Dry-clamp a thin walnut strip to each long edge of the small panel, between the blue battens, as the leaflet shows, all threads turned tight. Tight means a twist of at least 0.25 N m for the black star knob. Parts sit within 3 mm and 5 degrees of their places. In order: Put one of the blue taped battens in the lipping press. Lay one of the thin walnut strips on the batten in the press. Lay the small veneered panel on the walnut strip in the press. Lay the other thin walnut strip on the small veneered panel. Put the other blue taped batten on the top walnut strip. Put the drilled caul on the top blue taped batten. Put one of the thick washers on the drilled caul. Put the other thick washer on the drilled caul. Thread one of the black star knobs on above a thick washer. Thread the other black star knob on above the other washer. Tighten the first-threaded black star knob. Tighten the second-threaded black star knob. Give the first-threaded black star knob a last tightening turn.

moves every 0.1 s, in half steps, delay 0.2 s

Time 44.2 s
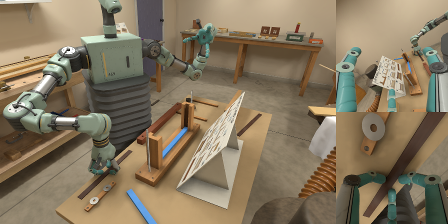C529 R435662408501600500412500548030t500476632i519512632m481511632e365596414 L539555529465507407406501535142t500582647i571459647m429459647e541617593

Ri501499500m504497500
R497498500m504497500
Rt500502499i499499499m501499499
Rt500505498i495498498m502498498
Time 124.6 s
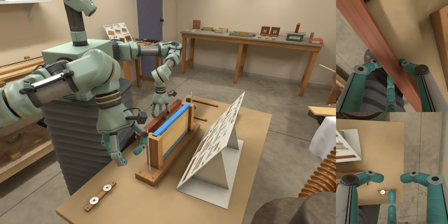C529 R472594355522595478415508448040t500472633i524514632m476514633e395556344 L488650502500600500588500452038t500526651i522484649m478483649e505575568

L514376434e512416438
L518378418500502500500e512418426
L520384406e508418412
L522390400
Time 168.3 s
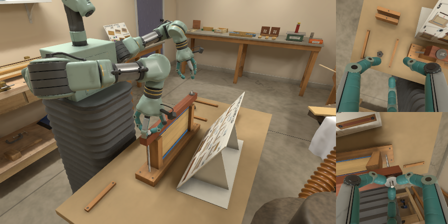C529 R479608402482598495409482462023t500479631i517509633m485509633e430543368 L528598522530595496528487405057t500537647i532482647m468482647e497550592

R491450496498500494500t500491503i507504500m491505500 L506586596496456499500
R474424482498502484500t500494501m493504500 L505584594496452499500
R454414463494502472500t500498500 L505580592496452499500
R431426445494504464500 L506576588494454502500
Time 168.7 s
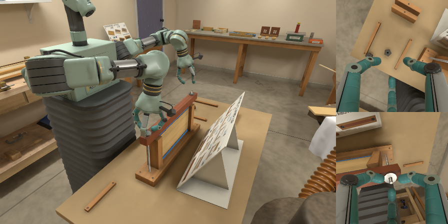C529 R479604402484598494409483462035t500472633i522512633m479512633e429541368 L530611537530595500547485413058t500537647i532482647m468482647e490561602

R414446430491504459500 L505574584494454508500
R404470423488506458500t500501500 L505572579492458517500
R400486418486506458500 L508570575492462523500
R398498416486508464500 L509568570492466529500
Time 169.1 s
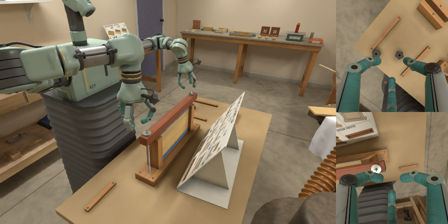C529 R469593393502600491406499465040t500471632i524513633m476514633e412536360 L531624551527596504568484428058t500537647i532482647m468482647e481571609

R397504414486508473500 L508566566490470532500
R397508414487510485500 L508566560490474530500
R400508416490508494500 L506566552490478525500
R411508425492508502500 L504562536495484518500
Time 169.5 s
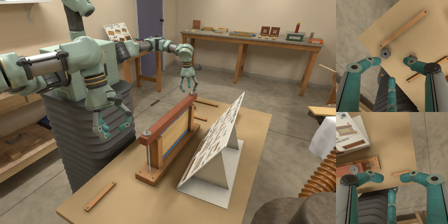C529 R454592379521596483406515468040t500472632i524513633m476514633e386541351 L532635562510599503582493443058t500537647i532482647m468482647e477574611

R422506435493506504500 L501552520
R438506449493506504500 L500534508
R451504460
R468502476
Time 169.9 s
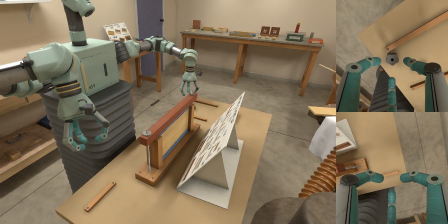C529 R441594367521595478405514471040t500472632i524513633m476514633e367547350 L532645568500600500587500450058t500537647i532482647m468482647e477574611

hold
R493498496
hold
hold
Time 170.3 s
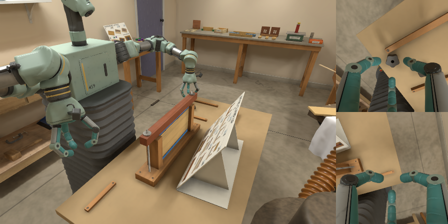C529 R436595363520595476405513472040t500472632i524513633m476514633e361550350 L532646568500600500587500451058t500537647i532482647m468482647e478574610

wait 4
L498496499
hold
hold
L496514495
L494532493
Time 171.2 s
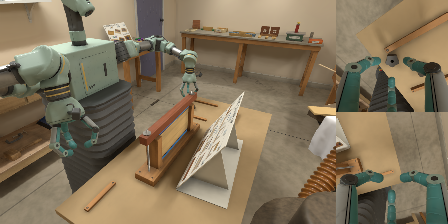C529 R436594363520595476405512472040t500472632i524513633m476514633e361550350 L532646568500600500587500451058t500537647i532482647m468482647e478574610

L495542495
L497542497
L498534499
L498526501
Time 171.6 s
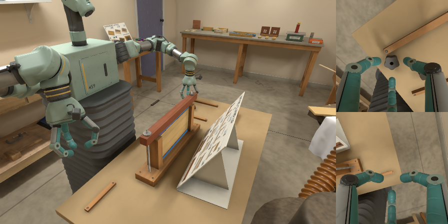C529 R436594363520595476405512472040t500472632i524513633m476514633e361550350 L532651567500600500587500450058t500537647i532482647m468482647e479573610

L498516501
hold
hold
hold
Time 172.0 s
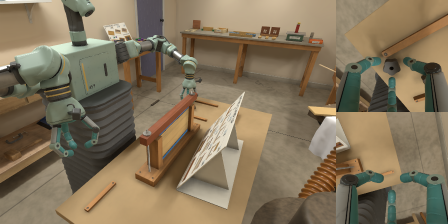C529 R436594363519595476405512472040t500472632i524513633m476514633e361550350 L532656567500600500587500451058t500537647i532482647m468482647e480573609

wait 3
Lt500494500i496502500m505503500
hold
Lt500494500i496502500m505503500
Lt500494500i496502500m505503500
Lt500494500i496502500m505503500
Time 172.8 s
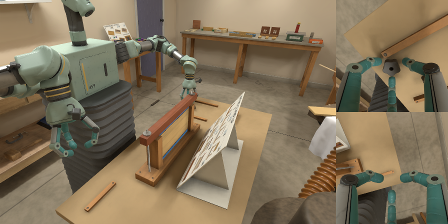C529 R436594363520595476405512472040t500472632i524513633m476514633e361550350 L532656567500600500587500451051t500533647i529483647m471483647e480573609

Lt500494500i496502500m505503500
Lt500494500i496503500m505503500
Lt500499500i500501500m505503500
Lm505503500
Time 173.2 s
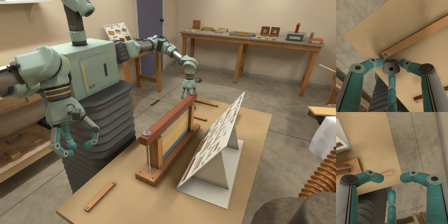C529 R436594363520595476405512472040t500472632i524513633m476514633e361550350 L532656567500600500587500451040t500527647i526485647m476486647e480573609

Lt500496498i496503498m504502498
Lt500491497i490505497m507504496
hold
L498492501i490505497
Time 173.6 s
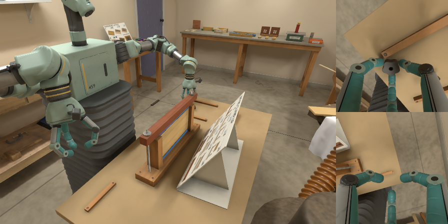C529 R436594363520595476405513472040t500472632i524513633m476514633e361550350 L532656567500600500587500451036t500526647i526486647m480488648e480573609

L496480501m507505497
L496470501
L496464499
L498470499
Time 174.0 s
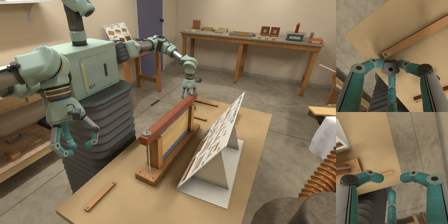C529 R436594363519595476405512472040t500472632i524513633m476514633e361550350 L532655567500600500587500451034t500524647i524486647m479488647e480573609

L498480501
hold
L498494501
hold
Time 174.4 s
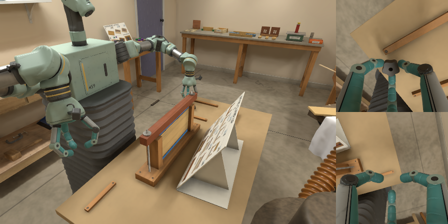C529 R436594363520595476405512472040t500472632i524513633m476514633e361550350 L532651567501600500587499451034t500524647i524486647m479488647e479573610

hold
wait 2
L495478491502500493500
L491460482504502484500i492506497m508504497
L484448465509504473500
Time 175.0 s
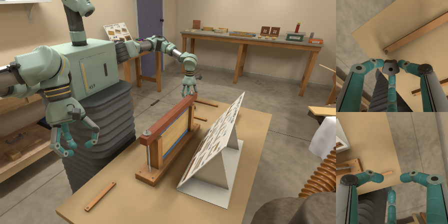C529 R436594363520595476405512472040t500472632i524513633m476514633e361550350 L532650567500600500587500451034t500524647i524486647m479488647e479573610

L478448450511506464500
L472446431510508460500
L468444413506510463500
L463442396502514477500
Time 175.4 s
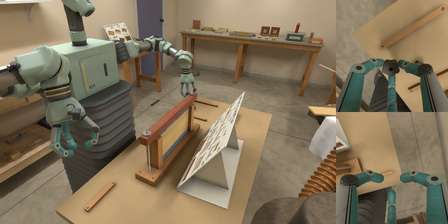C529 R436594363519595476405512472040t500472632i524513633m476514633e361550350 L530643561515599504585490448034t500524647i524486647m480488647e476574611

L459440383496516493500
L459440374494518508500
L458440371494518516500
L457442369495520518500i490506496
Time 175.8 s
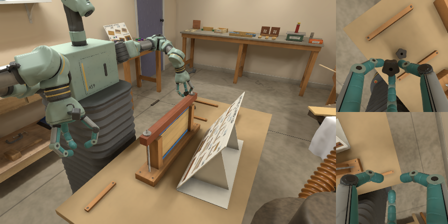C529 R436594363520595476405512472040t500472632i524513633m476514633e361550350 L525635545527596504579480442034t500524647i524486647m480488647e481571608

L455442369495522518500t500492497i489507495m509505496
L455442367496524516500
R496498501 L455442369497524511500m510505496
L455444367498524507500t500491496i488507495m511506495e578442379
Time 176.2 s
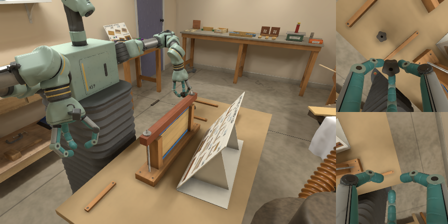C529 R436595363519595476405512472040t500472632i524513633m476514633e361550350 L520627527520598499575485436034t500524647i524486647m480488647e496563596

L455444367497524503500e569442375
L455444367496526499500
L455442369493526496500t500491497
L453444370490526493500
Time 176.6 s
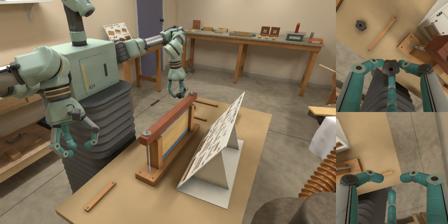C529 R436595363519595476405512472040t500472632i524513633m476514633e361550350 L513618506514599496566487426034t500523646i524486646m480488646e509554578

L453444370487526491500
L453444370486526487500
L453444370484526486500
L456444371485526490500
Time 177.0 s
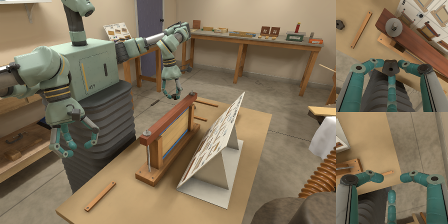C529 R436595363519595476405512472040t500472632i524513633m476514633e361550350 L506608482517598489553481418034t500524647i524486646m480488646e516547558

L456444371488526495500e498460380
L456442371491524498500
L455442369494524500500
L455442369494524500500
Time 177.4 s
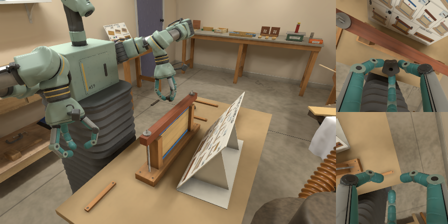C529 R436595363520595476405513472040t500472632i524513633m476514633e361550350 L500601463520596480542473413034t500524647i524486646m480488646e518540538

L456444371496524499500
L456444371494522500500
L456444371496520501500
L458448371505520505500
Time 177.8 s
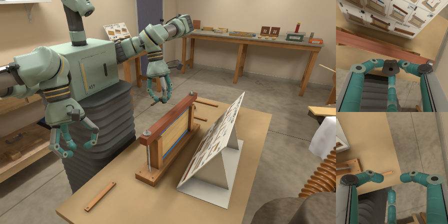C529 R436595362520595476405513472040t500472632i524513633m476514633e361550350 L493591439517595475528470409034t500524647i524486646m480488646e515534519

L460452370518518512500
L461466376529516515500
L464480384536512519500
L468506401536510517500
